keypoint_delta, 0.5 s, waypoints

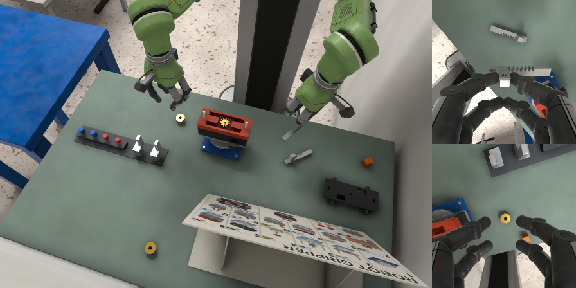R -129 653 502, 0 100 0, -84 0 54, 32, tips 18 -24 146, 18 24 147, -18 24 147, -18 -24 147. L 213 638 438, -10 99 12, -76 0 -64, 9, tips 18 13 147, 18 -13 146, -18 -6 144, -18 6 144. Base. Camera 1603, 0 88 48, 100 1 0

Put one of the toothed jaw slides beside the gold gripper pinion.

R500500500496500502504501497t500500500i500500500m500500500r500500500 L347492493539487580533487537t500492496i500510496m500504498r500496498 B500500500
